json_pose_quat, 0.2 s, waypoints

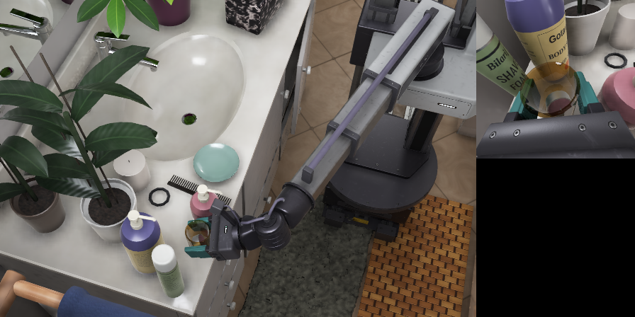R 778 -385 97, 24 -91 -33, -97 -26 0, 53. Base. Camera 1242 -103 1257, -51 -19 -84, -31 95 -2
{"arm": {"position": [0.778, -0.385, 0.097], "rotation": [0.352, 0.647, -0.497, 0.459], "gripper": 0.053}, "base": [0.000, 0.000, 0.000]}

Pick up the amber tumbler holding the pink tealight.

{"arm": {"position": [0.778, -0.385, 0.127], "rotation": [0.354, 0.645, -0.496, 0.461], "gripper": 0.048}}
